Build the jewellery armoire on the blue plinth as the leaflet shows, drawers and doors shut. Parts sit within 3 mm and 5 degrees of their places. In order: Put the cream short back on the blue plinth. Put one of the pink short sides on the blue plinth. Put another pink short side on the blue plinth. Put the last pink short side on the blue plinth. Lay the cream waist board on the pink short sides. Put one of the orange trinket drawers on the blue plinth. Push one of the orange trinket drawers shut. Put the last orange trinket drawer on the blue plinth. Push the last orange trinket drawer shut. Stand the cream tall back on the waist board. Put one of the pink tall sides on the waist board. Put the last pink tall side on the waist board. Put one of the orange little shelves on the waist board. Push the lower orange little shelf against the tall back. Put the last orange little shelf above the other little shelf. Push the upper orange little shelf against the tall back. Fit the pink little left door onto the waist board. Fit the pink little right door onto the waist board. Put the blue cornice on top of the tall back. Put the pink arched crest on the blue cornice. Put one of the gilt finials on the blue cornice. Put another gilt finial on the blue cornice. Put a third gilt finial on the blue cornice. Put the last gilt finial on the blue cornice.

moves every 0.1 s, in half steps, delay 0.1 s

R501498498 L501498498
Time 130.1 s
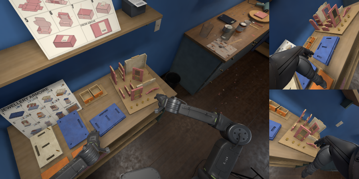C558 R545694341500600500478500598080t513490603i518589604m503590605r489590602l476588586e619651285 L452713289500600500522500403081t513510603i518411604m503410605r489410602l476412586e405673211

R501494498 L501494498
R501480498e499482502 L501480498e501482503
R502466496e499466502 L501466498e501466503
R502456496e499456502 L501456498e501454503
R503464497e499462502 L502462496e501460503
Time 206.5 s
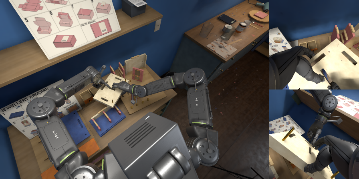C558 R477695365451584523425446537061t512500604i519574605m506573605r492534556l482533550e576626340 L455695374556583496572450451065t513499604i520422605m505422605r492466556l482467550e412629297

R465564422502528501500e429568505 L495570434497530497500e478528481
R464564422502528501500t503532497e452608500 L495570434497530497500m500514499e474532470
R461564422503526503500e505692480 L497568435497528497500e472530474
R466560429504526502500e523722460 L497566435497528497500
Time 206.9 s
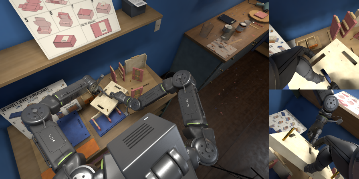C558 R472705352456584530430446548061t512500604i519574605m506573605r492534556l482533550e565634341 L451705365555583488563449442065t513499604i520422605m505422605r492466556l482467550e407633292

R470560436502526501500e508702449 L497566435498528495500
R473562439502528501500e478660443 L498568433497528497500i499518499
R468564435504528502500e457636436 L496568432497528497500
R463564432504528502500t500532497e451632425 L494570431497528497500m499515499
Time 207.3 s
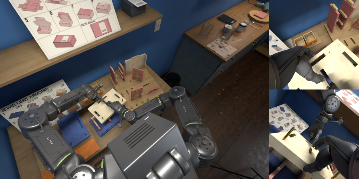C558 R467715341461585535437447557061t513500604i519574605m506573605r492534556l482533550e566664335 L449715356553582481554449433065t513499604i520422605m506422605r492466556l482467550e403638287

R469562444504522502500t500532496e462618421 L496570441497524497500
R479558464504516502500t500533496e479596426 L503566455i499518500m499515500
R490544484e491564447 L508550468497510497500
R496526498
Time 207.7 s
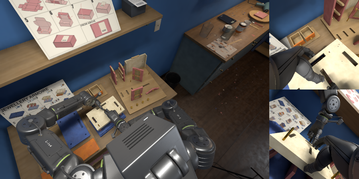C558 R462726331466585540444448564060t513500604i519574605m506573605r492534556l482533550e560682324 L446725348551582474546449427064t513499604i520423605m505422605r492466556l482467550e401642284

L513516486496504498500m500515499
hold
hold
hold
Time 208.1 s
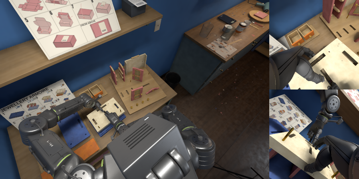C558 R462729330467585541445447565060t512501604i519574605m506573605r492534556l482533550e560687320 L446729348551582473544449426065t513499604i520422605m505422605r492466556l482467550e401644284

Rt501531497
hold
R498498508502500505500 L512506488496500498500i498518501
R498504508t502531497e505506494 L512510488494500499500
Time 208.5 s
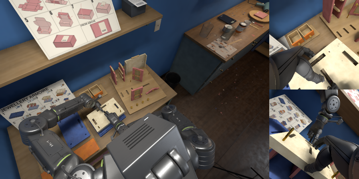C558 R462729330467585541445447565060t511501604i519574605m506573605r492534556l482533550e560687320 L446729347551582473544449427064t513499604i520422605m505422605r492466556l482467550e401644284

R500508509499498506500t502531497e509512489 L512514488493498501500
R499508511499496506500e513514486 L512514488492498503500
R499508511499496506500e512514488 L512516488
R499508511t503531497 L512514488i499518499
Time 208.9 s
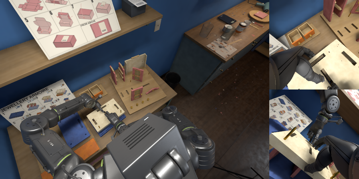C558 R462731330465585539445448565060t511501604i519574605m506573605r492534556l482533550e562688319 L446730347550582473546448428064t513499604i519422606m505422605r492466556l482467550e402644285

R498508508 L512514488
R498508508 L514514489496500498500m500515498
R497508507 L514514489
R497508507t502530497 L514514489
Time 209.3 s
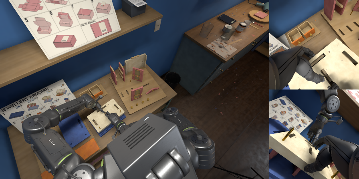C558 R463733330464585538445448565060t512500604i519574605m506573605r492534556l482533550e563690317 L446732347549583472547448429064t513499604i519423605m505422605r492466556l482467550e403645286

R497508507 L514514489
R497508507 L513514486i500517500
R497506507 L513514486
hold
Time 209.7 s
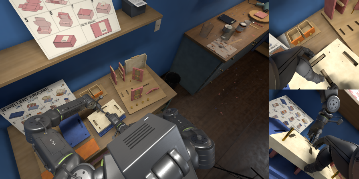C558 R463735330464585538445448565060t512501604i519574605m506573605r492534556l482533550e563690317 L446734347549583472548448429063t513499604i520423605m505423605r492466556l482467550e403646286

Li499516500m499514499
Rt503530497 L514504489
R498498510
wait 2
R498498508t503524499i500505500m500505500 Lt500504500i499511501m500509500
